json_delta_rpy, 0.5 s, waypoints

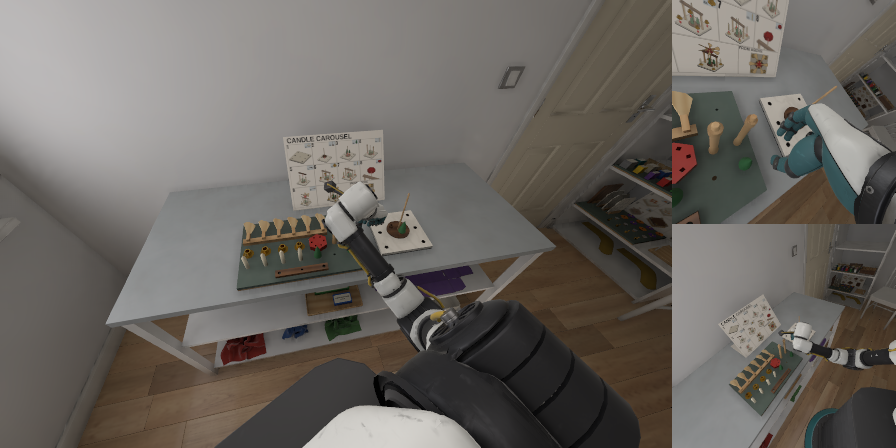R 425 -428 148, 8 3 -100, 29 -96 0, 31, tips 15 24 125, 24 70 126, 7 70 125, -10 40 66, -21 39 59. Base. Head -36 45. Camera 71 -52 683, 56 -41 -72, -59 -81 1

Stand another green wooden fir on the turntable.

{"arm": {"position": {"x": 14.6, "y": 31.3, "z": -46.1}, "rotation": {"roll": 0.2, "pitch": 0.2, "yaw": 2.9}, "thumb": {"thumb_x": 0.2, "thumb_y": 0.1, "thumb_z": 0.0}, "index": {"index_x": 0.0, "index_y": 0.3, "index_z": 0.0}, "ring": {"ring_x": 0.0, "ring_y": 0.0, "ring_z": 0.2}, "little": {"little_x": 0.2, "little_y": 0.0, "little_z": 0.0}}, "base": {"forward": 0.1, "left": 0.1, "turn_left": 0.0}}
